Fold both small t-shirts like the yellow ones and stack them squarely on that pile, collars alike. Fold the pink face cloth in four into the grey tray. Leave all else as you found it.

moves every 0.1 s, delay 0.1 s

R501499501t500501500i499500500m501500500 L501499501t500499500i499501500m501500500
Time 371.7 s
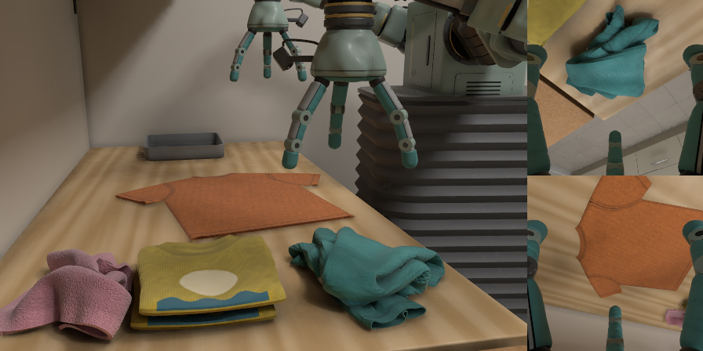C513 R502508522500600500500500400142t500418647i571541647m429541647e521451591 L524527404500600500501500600142t500582647i571459647m429459647e589490389

R502499501500498500500t500503501i496498502m504498502 L502498504500498500500t500497501i496502502m504502502
R504500502500494500500t500509503i488493504m512493504 L503498510500494500500t500491503i488507504m512507504
R507501502500490500500t500505501i494496502m506496502 L504498516500490500500t500495501i494504502m506504502
R509502503500487500500t500516503i479488504m521488504 L504498520500487500500t500484503i479512504m520512504
R510503502500485500500t500499498i504502497m496502497 L504498523500485500500t500501499i503498498m497498498
R510503502500483500500t500506501i492495501m508495501 L504498525500483500500t500493501i491505501m509505501
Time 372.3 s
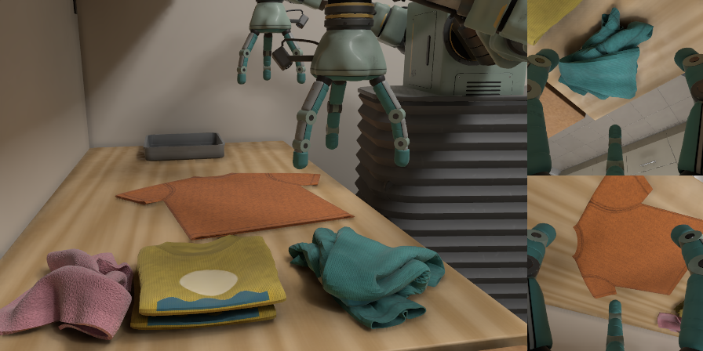C513 R504509523500600500509500400124t500427649i560535650m440535650e520452591 L525527407500600500491500600125t500573649i560466650m440465650e589491389

R511504502500481500500t500495497i509505496m491505496 L505499528500481500500t500505497i508495496m492495496e492503501
R512504503500480500500t500505500i496498500m504498500 L506499530500480500500t500500498m496498497e490500502
R513505503500479500500t500515500i483490500m517490500 L506498532500479500500t500500498i505497497m495497497e490502502
R514504503499479500500t500502499i502501498m498501498 L506498533500479500500t500497499i500500498m500500498e486502503
R513505503499479500500t500499498i504503497m496502497 L505498532500479500500t500496499m502501499e486503503
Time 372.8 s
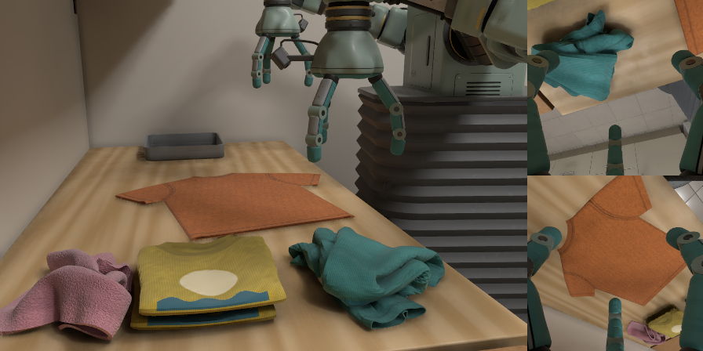C513 R508511523500600500535500406111t500435649i554531650m446531650e519456592 L527527419500600500465500594126t500571647i562464648m439464648e586492390

R513504503500480500500t500501498i503502498m497502498 L505498531500480500500t500496499i497502499m503502499e487503502
R511504503500481500500t500514500i485491500m515491500 L505498528500481500500t500496500i496502500m504502500e486502503
R510503502500483500500t500504500i497498500m503498500 L505498526500483500500t500495501i491505501m509505501e487501503
R509502502500485500500t500497500i503501499m497502499 L504498522500485500500t500485501i479512501m521512501e486501504
R508502502500487500500 L504498520500487500500t500499500i498501500m502501500e490501502
